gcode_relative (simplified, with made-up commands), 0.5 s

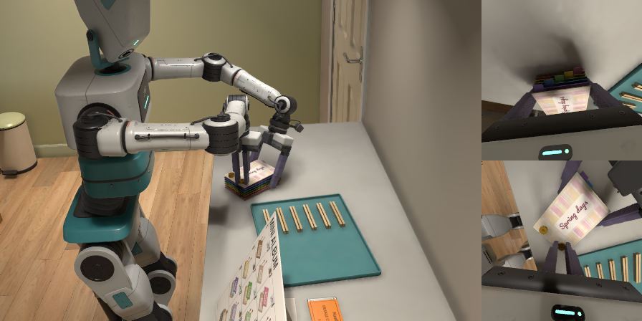R 409 32 884, 0 0 -100, 93 -36 0, 18. L 476 115 836, -36 -25 -90, 57 -82 0, 111. Base. Camera 387 -1418 1761, 1 87 -49, 100 -5 -6

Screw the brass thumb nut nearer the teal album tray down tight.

T1 G91 G1 X0.0 Y0.0 Z0.0 A0.0 B0.0 C-43.2 S0.0
